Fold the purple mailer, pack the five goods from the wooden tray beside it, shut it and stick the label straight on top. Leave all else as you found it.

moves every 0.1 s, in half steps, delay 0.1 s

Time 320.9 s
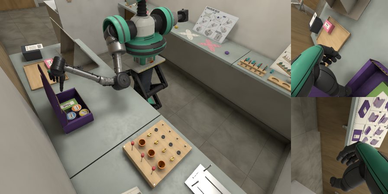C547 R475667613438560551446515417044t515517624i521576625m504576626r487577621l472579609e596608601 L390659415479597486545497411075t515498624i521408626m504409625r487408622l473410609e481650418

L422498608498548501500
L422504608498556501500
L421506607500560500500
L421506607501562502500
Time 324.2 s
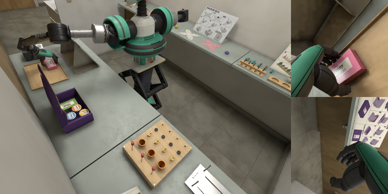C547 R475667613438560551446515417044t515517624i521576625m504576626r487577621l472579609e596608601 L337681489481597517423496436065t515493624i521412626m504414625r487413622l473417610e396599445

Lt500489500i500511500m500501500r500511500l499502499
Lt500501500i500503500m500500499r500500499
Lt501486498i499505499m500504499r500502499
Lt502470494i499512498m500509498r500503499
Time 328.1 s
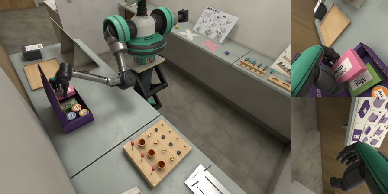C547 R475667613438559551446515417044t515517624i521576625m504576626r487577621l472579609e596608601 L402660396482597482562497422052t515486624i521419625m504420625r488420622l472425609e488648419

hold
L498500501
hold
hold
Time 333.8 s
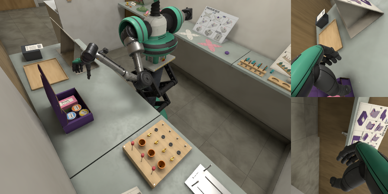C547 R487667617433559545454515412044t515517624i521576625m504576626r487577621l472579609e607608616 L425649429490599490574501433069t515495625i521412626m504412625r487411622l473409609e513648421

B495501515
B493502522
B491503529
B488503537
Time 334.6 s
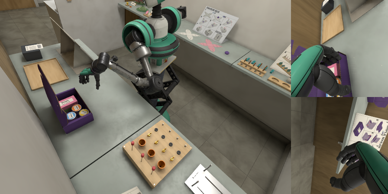C547 R473667601427560533469515406044t515517624i521576625m504576626r487577621l472579609e593608621 L443649405492599489584500446069t515495625i521411626m504412625r487411622l473409609e532648413

B479504567
B477505572
B476505576
B475505579
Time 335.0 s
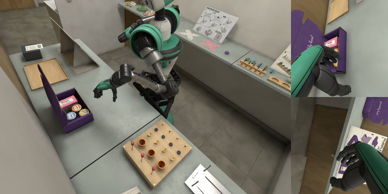C547 R462667581422560519488515402044t515517624i521576625m504576626r487577621l472579609e576608623 L470649382495599487593500463069t515495625i521412626m504412625r487411622l473409609e556648407

B474505582
B474506585
B473506586
L500500500 B472506587
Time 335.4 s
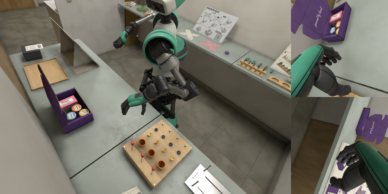C547 R454667553420560500512515402044t515517624i521576625m504576626r487577621l472579609e555608620 L509649362498599487599500486069t515495625i521412626m504412625r487411622l473409609e586648406

B472506587
B473506587
B473505586
B474505584
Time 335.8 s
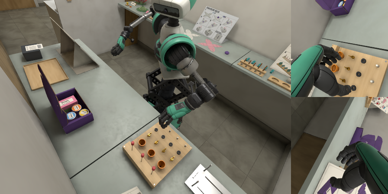C547 R453667521422559479536515408044t515517624i521576625m504576626r487577621l472579609e533608612 L554650351501599486599500511069t515495625i521412626m504412625r487411622l473409609e617648413

B475505582
B475506579
B476506575
B478505570
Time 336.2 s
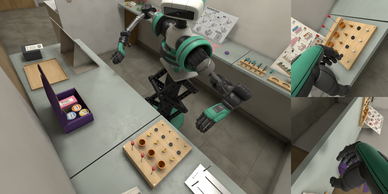C547 R459667493430560461557515419044t515517624i521576625m504576626r487577621l472579609e515608600 L598649351504599487594500535069t515495625i521412626m504412625r487411622l473409609e645648427

B480504566
B481504561
B483504555
B485504549
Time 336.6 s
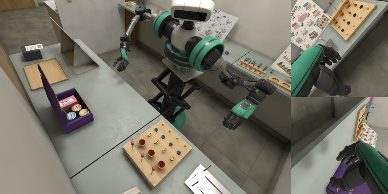C547 R469667471438560448572515432044t515517624i521576625m504576626r487577621l472579609e503608588 L633649359507599488585500552069t515495625i521412626m504412625r487411622l473409609e664648442

B487504542
B489503535
B491502528
B493502521
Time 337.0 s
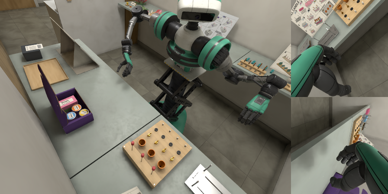C547 R479667457446559440580515442044t515517624i521576625m504576626r487577621l472579609e496608577 L656650369508599489577501564069t515495625i521412626m504412625r487411622l473409609e676648457

B496501514
hold
hold
hold
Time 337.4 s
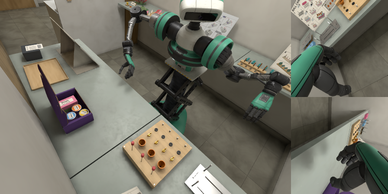C547 R481667454448559439582515445044t515517624i521576625m504576626r487577621l472579609e495608575 L662650372509599489575501566069t515495625i521412626m504412625r487411622l473409609e678648459

hold
hold
R485492479502520487500t500502500i500498500m500497500r500498500l500499500
R465486456503540473500t500505500i500495500m500494500r500495500l500496500
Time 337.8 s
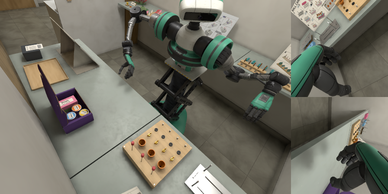C547 R481667454448559439582515445044t515517624i521576625m504576626r487577621l472579609e495608575 L662649372509599489575500566069t515495625i521412626m504412625r487411622l473409609e678648459

R451482445502552468500i500495500
R451482445502552468500t500504500i500495500m500494500r500495500l500496500
R452480447502552468500t500504500i500496500r500495500l500496500
R453480448501552467500t500504500i500497500l500496500
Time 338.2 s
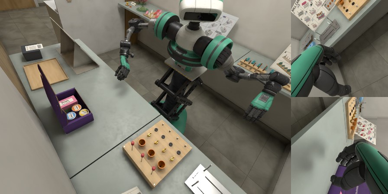C547 R473665445445572457562501422034t515522624i521570625m504570626r487572621l472575609e493629566 L661649372509599490575500566069t515495625i521412626m504412625r487411622l473409609e678648459

R452482447501552467500t499500500i500499500l500497500
R453484444502552468500t500507498i500495499m500497499
R452486442499552470500t500502500i500499500m501500500
R453488440494554471500t500505499i500498499m500499499
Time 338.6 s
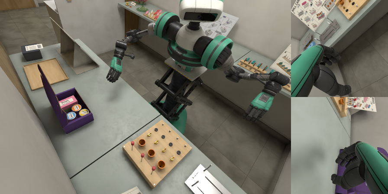C547 R463662434452585478529492405027t515525624i521567625m504567625r488568621l472571609e490642547 L661649372509599489575500566069t515495625i521412626m504412625r487411622l473409609e678648459

R453492435491554473500t500498501i500502500m500501500
R452494433489554474500
R452498431487554478500t500498501i500502501
R452500431485554479500
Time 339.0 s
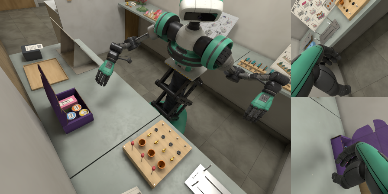C547 R454660421465593490489486402025t515527624i521567625m504567625r487568621l472570609e489647527 L661649372509599489575500566069t515495625i521412626m504412625r487411622l473409609e678648459

R453502428483554480500
R451500429483554480500
R452500431485554479500
R452504431486552480500
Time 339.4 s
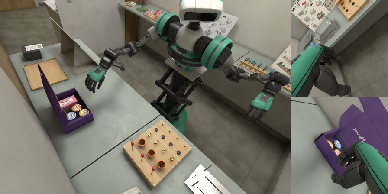C547 R445661406478597492450481416026t515526625i521568626m504567625r487568621l472570609e491647507 L661649372509599489575500566069t515495625i521412626m504412625r487411622l473409609e678648459

R451518436489540486500
R451528445492526491500
R467522468
R487508489497504502500
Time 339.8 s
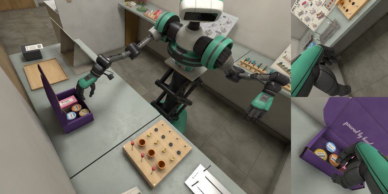C547 R434664392488599490425484436026t515526625i521568626m504567625r487568621l472570609e495638487 L661650372509599489575500566069t515495625i521412626m504412625r487411622l473409609e678648459

hold
hold
hold
hold
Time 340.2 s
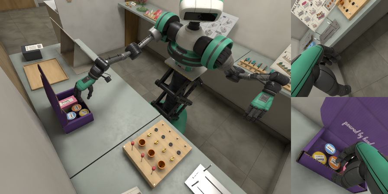C547 R433665392487598489424482437026t515526625i521568626m504567625r487568621l472570609e495639488 L662649372509599489575500566069t515495625i521412626m504412625r487411622l473409609e678648459

R500502500
R502502499
hold
hold
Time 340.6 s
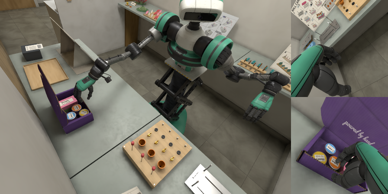C547 R433665391486598489424482437026t515526625i521568626m504567625r487568621l472570609e495639488 L661649372509599490575500566069t515495625i521412626m504412625r487411622l473409609e678648459

hold
R500516500
R500532500
R500542500
R499536498
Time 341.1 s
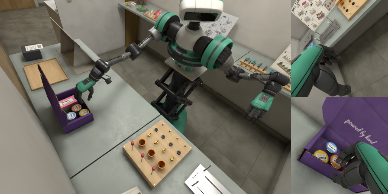C547 R433669391486598489424482437026t515526625i521568626m504567625r487568621l472570609e496640488 L661649372509599490575500566069t515495625i521412626m504412625r487411622l473409609e678648459

R500524500
hold
hold
hold
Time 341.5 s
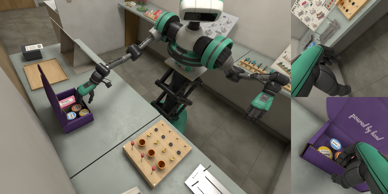C547 R433674391486598489424482437026t515526625i521568626m504567625r487568621l472570609e497641488 L661649372509599490575500566069t515495625i521412626m504412625r487411622l473409609e678648459

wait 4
R500498500
hold
hold
hold
Rt500506500i500494500m500496500r500495500l501494500 Lt500495500i500504500m500506500r500505500l500505500
Lt500490500i500510500m500511500r500511500l500511500
Rt500506500i500494500m500495500r500495500l500494500 Lt500489500i500510500m500512500r500512500l500512500
Rt500505500i500494500m500495500r500495500l500494500 Lt500490500i500511500m500512500r500512500l500511500
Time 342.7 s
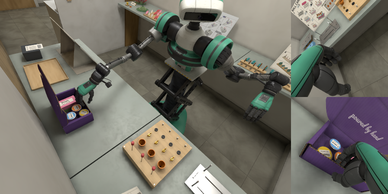C547 R433673391486598489424482437018t515530625i521563626m504564625r487564621l473566610e497641488 L661649372509599490575500566059t515491625i521416626m504417626r487417622l473416609e678648459

Rt500505500i500494500m500495500r500495500l500494500 Lt500490500i500512500m500511500r500511500l500505500
Rt500505500m500495500r500495500l500494500 Lt500490500i500506500m500505500r500506500l500505500
Rt500505500i500499499m501500500r500500499l500494500 Lt500497500i500506500m500504500r500504500l500505500
R501500502t500505500m500501500r500501500l500494500 Lt500496500l500504500
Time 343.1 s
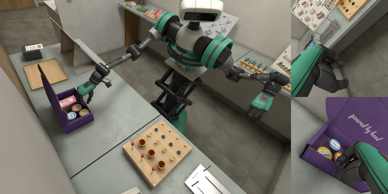C547 R433673391486598489424482437007t515536625i521558626m504558625r487559622l472559610e496641488 L661649372509599490575500566033t515478625i521430626m504431626r488431622l473426609e678648459

Rt500505500 Lt500496499i500505499m500503499
Rt500504498i500495499m500498499l500499499 Lt500498500i500501500m500501500
Rt501509496i500491498m500496499r500499500 Lt500499500
Rt501515493i499488496m500494498r500498499 Li500499500
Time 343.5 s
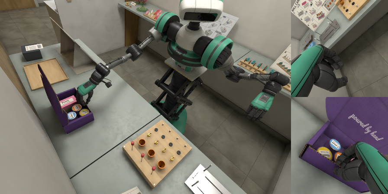C547 R433674391486598489425482437002t516542625i521558625m504559625r487560622l472554610e496641488 L661649372509599490575500566025t515474624i521434625m504433625r488432622l473430609e678648459

Rt502516493r500497499
Ri499489496m500495498
Rl501499500 L478498490503500505500
L438496469510498513500
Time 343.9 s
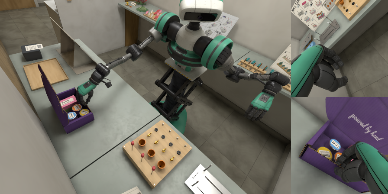C547 R433674391486598489424482437000t516543623i521556625m504557625r487558621l472554609e496641488 L661649372509599490575500566026t515474625i521433625m504433626r488432622l473430609e678648459

L408494454514498520500
L399492450515498521500
R505498501 L397492451516498523500
R512498505 L396494450514498524500
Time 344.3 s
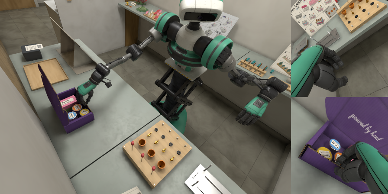C547 R433674391486598489424482437000t516543623i521556625m504557625r487558621l473554609e496641488 L642648363495600500574503567026t515474625i521433625m504433626r488432622l473430609e681647447

R525498506 L397494451514496524500
R538498510 L396492454514496524500
R555498514e499524531 L396492457515498526500e493486425
R564498518e499526538 L393494461516498528500
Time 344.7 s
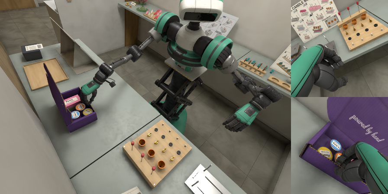C547 R440674393486598488424482437000t516543623i521556625m504556625r487557621l473553609e497645491 L619647353479597511572508569026t515474625i521433625m504433626r488432622l473430609e681646429

R572498520502498499500 L393494468519496528500
R574498519 L391494473520496530500
R574498519 L389494482519496533500
R574498519 L390494486519496533500
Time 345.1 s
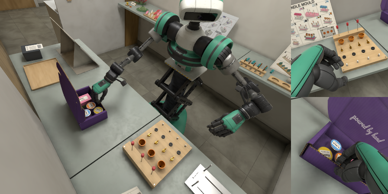C547 R454674397486598489425482437000t516543623i521556625m504556625r487557621l473553609e498651498 L596646347460588525569511571026t515474625i521433625m504433626r488432622l473430609e678643415

R574498519 L388492492522494533500e476496456
R574498519 L388494494522494533500
R574498519500498500500 L387496497523496535500
R574498519t501515494i499488495 L388496499523496535500
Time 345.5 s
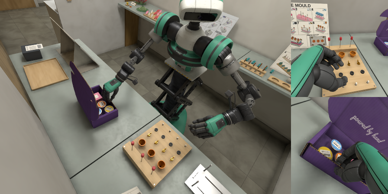C547 R470674401486598488425482437000t516543623i521556626m504556625r487557621l473553609e502657503 L572644346441572536564515575026t515474625i521433625m504433626r488432622l473430609e673642405

R574498519502498499500e514516515 L394498505522494533500
R574498519e513514513 L400502512518494531500
R574500519 L407506520517496529500
R574500519 L412508524518496527500
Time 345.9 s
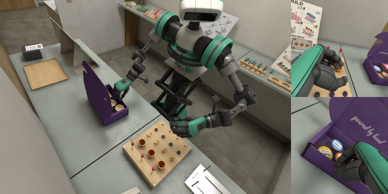C547 R487674406486598488425482436000t515543623i520556625m504556625r487557621l473553609e507662507 L547644348425548545559517579026t515474625i521433625m504433626r488432622l473430609e662646396

R575500521502498499500 L416508526517496525500
R575500521 L418510530514496524500
R574500519 L435506524511496519500
R574500519t501513494i500487495 L466502513506498510500
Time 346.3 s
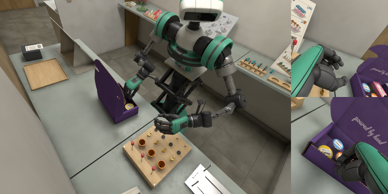C547 R502674410486598488426482435000t515544623i520557626m504556625r487557621l473553609e511666509 L530645353418531548555517582026t515474625i521433625m504433626r488432622l473430609e652654396

R568500518
R556500513500498500500
R543500510e506504499
R527500507
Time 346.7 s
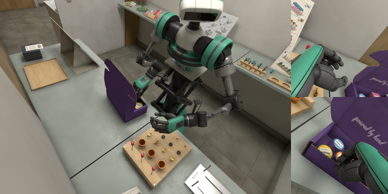C547 R513673413486598488426482435000t515544623i520557626m504556625r487557621l473553609e515668509 L529645354417529548554517582026t515474625i521433625m504433626r488432622l473430609e651654397

R515500503
hold
R503500501
hold
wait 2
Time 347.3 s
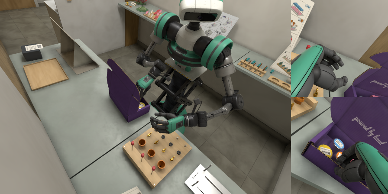C547 R516674414487598488426482435000t515544623i520557626m504556624r487557621l473553609e515668509 L529645354417529548554517582026t515474625i521433625m504433626r488432622l473430609e651655397

hold
Rt500513495i500486495 L503500501
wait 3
R501500502500492500500
R502500503500486500500
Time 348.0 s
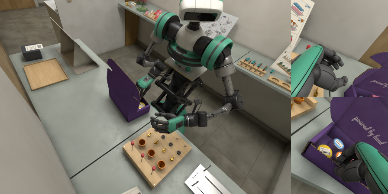C547 R515673414487598488426482435000t516543623i522556626m504556624r487557621l473553609e515668509 L530645354417529548554517582026t515474625i521433625m504433626r488432622l473430609e651655397

R500500504500482500500
R499500505500482500500
R498498504500482500500
R498498504500484500500
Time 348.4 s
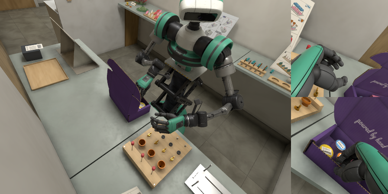C547 R516673414488598487435482426000t517543623i522557626m504555624r487557621l473553609e512668513 L530645354417529548554517582026t515474625i521433625m504433626r488432622l473430609e651655397

R499500503500490500500
hold
hold
Rt499507498i499492497m500499500
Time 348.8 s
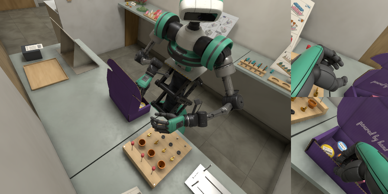C547 R515673414489598486440482422000t517542624i522558626m504554624r487557621l473553609e512667514 L530645354417529548554517582026t515474625i521433625m504433626r488432622l473430609e651655397

Rt500499500i500499500m500499500
Ri500501500m500501500r500501500l500501500
Rt500498500i500501500m500502500r500502500l500502500
Rt500498500i500502500m500503500r500503500l500503500
Rt500497500i500502500m500503500r500504500l500504500
Rt499490500i500508499m500509500r500509500l499511500
Rt498488501i499508499m500510501r500509501l500511500
Ri499506499r500506501l500510500
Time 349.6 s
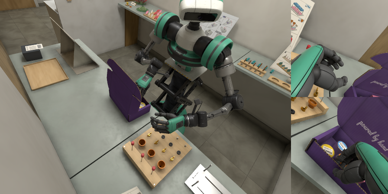C547 R515674415489598486440482422009t517537624i522562626m504559624r487562621l473559609e512667515 L530645354417529548554517582026t515474625i521433625m504433626r488432622l473430609e651655397

Rt499494500r500501501
R500498500
Rl500501500
hold
